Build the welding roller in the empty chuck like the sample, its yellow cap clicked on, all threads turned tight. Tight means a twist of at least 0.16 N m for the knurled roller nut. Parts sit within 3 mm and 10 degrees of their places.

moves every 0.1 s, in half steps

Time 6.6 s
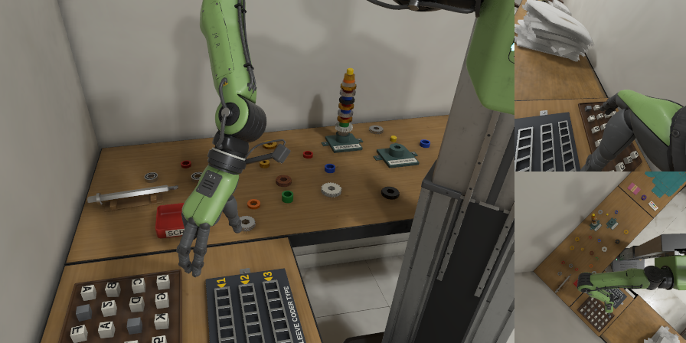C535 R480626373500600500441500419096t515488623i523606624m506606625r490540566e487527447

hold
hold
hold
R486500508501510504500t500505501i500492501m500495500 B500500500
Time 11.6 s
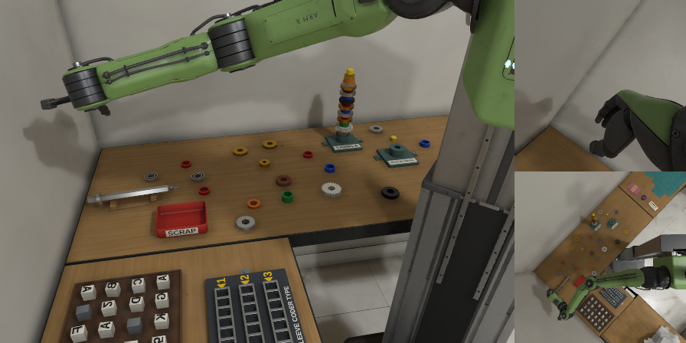C535 R409601468492585553482447583033t515523625i523571625m506571625r490540566e489560438

R500552500e502548499
R500550500e500548500
R499548498e500546500
R499544498e500544500
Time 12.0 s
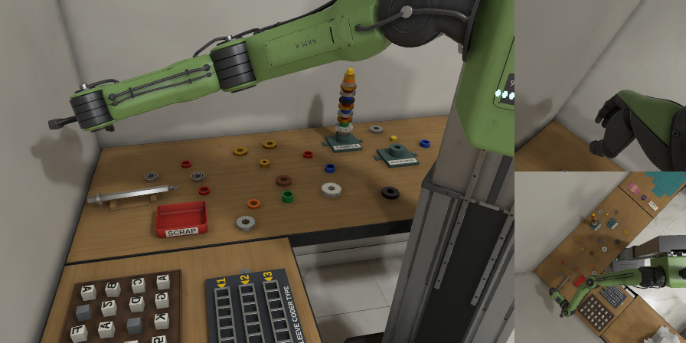C535 R409611468492585552482447583033t515523625i523571625m506571625r490540566e489570438

R499546498e500546500
R500544500e500544500
R500546500e500546500
R500544500e500546500
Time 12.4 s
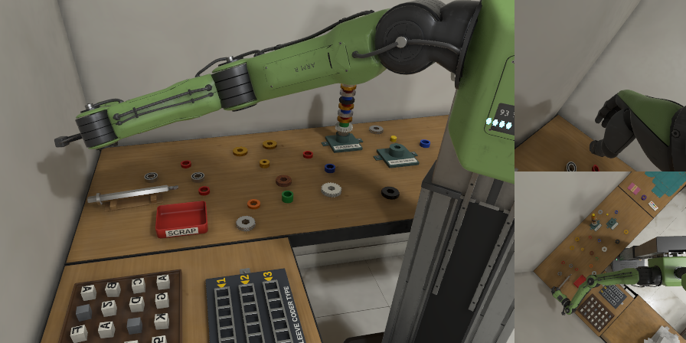C535 R409621468492585552482447583033t515523625i523571625m506571625r490540566e489580438

R499544498e500544500
R499544498e500546500
R500546500e500546500
R500550500e500546500
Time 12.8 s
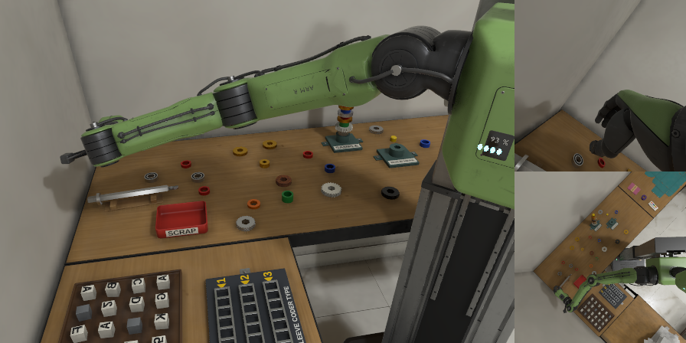C535 R409631468492585552482447583033t515523625i523571625m506571625r490540566e489590438

R500548500e500546500
R499546498e500546500
R499546498e500546500
R500546500e500546500
